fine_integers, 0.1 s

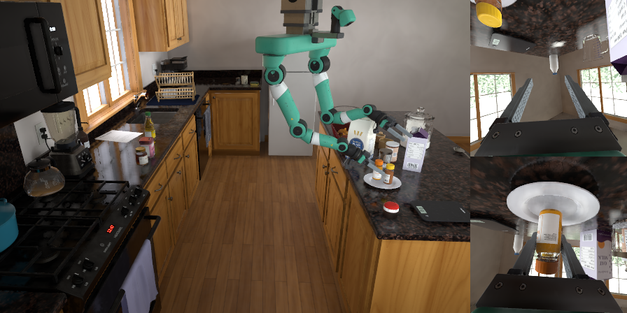R 480 88 74, 71 45 -53, -54 84 0, 43. L 533 212 235, 91 -8 -41, 9 100 0, 68. Base. Camera 1124 -1606 867, -65 65 -39, 71 70 -2
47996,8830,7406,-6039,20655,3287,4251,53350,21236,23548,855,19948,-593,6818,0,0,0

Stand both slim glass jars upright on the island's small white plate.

48145,9037,6857,-5989,20625,3375,3259,53354,21236,23554,856,19948,-594,6818,0,-3,0
